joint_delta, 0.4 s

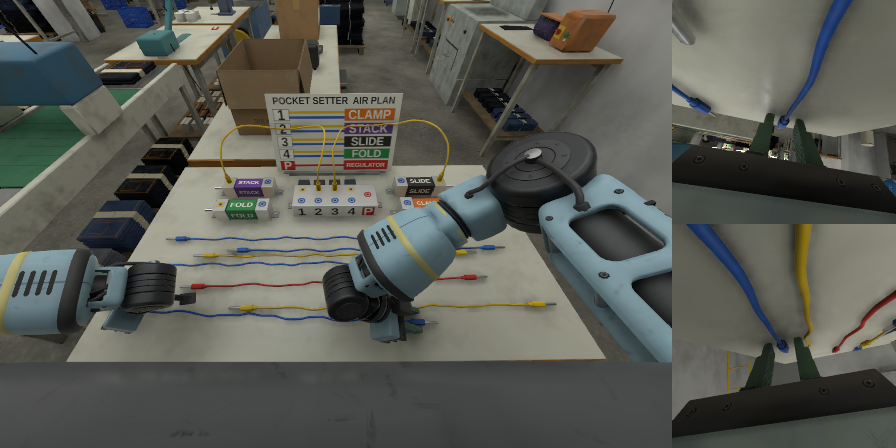R joints 112 4 -129 110 91 -100 20, 316 -170 815, -4 -74 -67, 100 -5 0, 28. L joints 111 64 -130 124 44 -101 -19, 339 472 816, 3 74 -67, -100 4 -1, 28. Torso joints 432. Base. Head 0 52. Camera 175 0 1335, 61 0 -79, 0 -100 0

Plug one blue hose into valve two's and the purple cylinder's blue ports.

R499500499499499501500472 L500500500500500500500472
